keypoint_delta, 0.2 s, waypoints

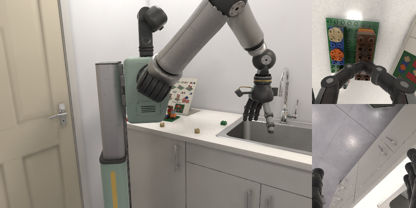R 382 270 831, 0 100 0, -7 0 100, 126, tips 0 -75 145, 23 74 147, 0 74 147, -23 74 147. L 63 356 1650, 1 100 0, 52 -1 85, 0, tips 0 9 144, 23 -96 135, 0 -4 146, -23 -95 135. Base. Camera 468, -1 22 98, 100 3 0

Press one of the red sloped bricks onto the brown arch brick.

R500500500500501500500500500 L500498501503500503498500496t500493498i500502502m500511495r500497497 B500500500
